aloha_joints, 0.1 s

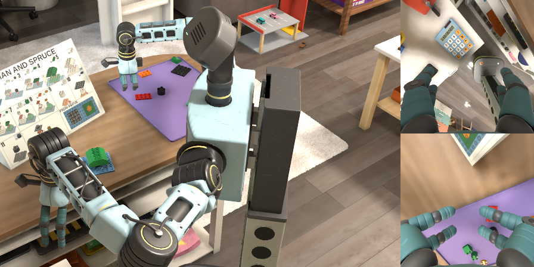R joints 78 87 -83 99 -91 84 -99, 417 -471 114, 1 1 -100, 36 -93 0, 34, tips 19 -25 110, 19 25 110, -19 25 110, -19 -26 110. L joints 151 77 -129 120 111 -102 131, 369 323 287, 0 0 -100, 0 -100 0, 112, tips 19 66 131, 19 -66 131, -19 -66 131, -19 66 131. Torso joints 642. Base. Camera -25 1112 1231, 8 -77 -63, -99 -13 3
[2.637, 1.339, -2.256, 2.096, 1.940, -1.776, 2.286, 1.00, 0.019, 0.066, 0.131, 0.019, -0.066, 0.131, -0.019, -0.066, 0.131, -0.019, 0.066, 0.131, 1.356, 1.524, -1.453, 1.735, -1.592, 1.462, -1.731, 0.30, 0.019, -0.025, 0.110, 0.019, 0.025, 0.110, -0.019, 0.025, 0.110, -0.019, -0.026, 0.110, 0.642, 0.000, 0.000, 0.000]

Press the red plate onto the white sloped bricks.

[2.637, 1.337, -2.257, 2.095, 1.940, -1.776, 2.286, 1.00, 0.019, 0.066, 0.131, 0.019, -0.066, 0.131, -0.019, -0.066, 0.131, -0.019, 0.066, 0.131, 1.293, 1.580, -1.481, 1.553, -1.562, 1.378, -1.944, 0.26, 0.019, -0.024, 0.109, 0.019, 0.023, 0.109, -0.019, 0.023, 0.109, -0.019, -0.024, 0.110, 0.642, 0.000, 0.000, 0.000]
